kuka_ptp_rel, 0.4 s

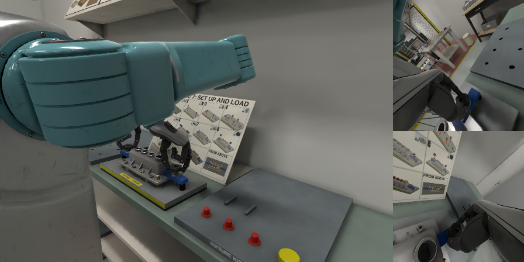R joints 108 10 -110 106 86 -106 167, 426 -99 83, 0 0 -100, 30 -95 0, 19, tips 14 23 124, 15 70 125, 7 44 63. L joints 101 13 -107 67 113 -111 -159, 477 152 85, 0 0 -100, 85 -53 0, 20, tips 16 -22 124, 15 -70 125, 6 -45 62. Torso joints 292. Base. Camera -76 -456 355, 84 49 -25, 51 -86 4

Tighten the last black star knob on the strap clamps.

R: PTP_REL {A1 0.05, A2 0.34, A3 0.04, A4 1.15, A5 -0.94, A6 0.27, A7 -0.27}
R: GRIP(23.8)
R: SET_thumb({thumb_x -0.7, thumb_y -5.7, thumb_z 0.2})
R: SET_index({index_x -0.3, index_y 5.2, index_z 0.4})
L: PTP_REL {A1 -0.06, A2 0.22, A3 0.31, A4 -0.09, A5 0.56, A6 0.05, A7 1.33}
L: GRIP(25.0)
L: SET_thumb({thumb_x 0.7, thumb_y 4.6, thumb_z 0.1})
L: SET_index({index_x -0.4, index_y -5.0, index_z 0.1})
